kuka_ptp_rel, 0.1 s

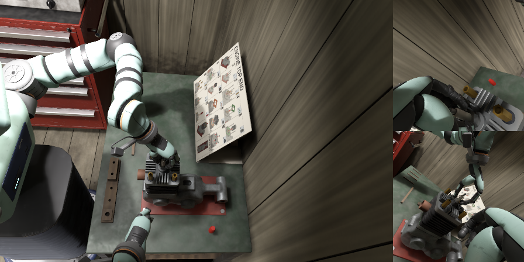R joints 71 80 -28 112 138 -78 5, 475 -184 1081, 7 20 -98, 36 91 21, 14, tips 14 20 91, 14 58 92, 6 36 62. L joints 110 45 -63 104 106 -105 101, 518 1 1069, -1 0 -100, -96 27 1, 17, tips 13 -25 105, 20 -54 105, 5 -55 105. Torso joints 178. Base. Camera 512 -331 1797, 12 51 -85, 99 -2 13

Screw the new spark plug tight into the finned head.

R: GRIP(14.0)
L: PTP_REL {A1 5.93, A2 -2.62, A3 -6.84, A4 -3.19, A5 6.24, A6 -4.19, A7 14.32}
L: GRIP(7.6)
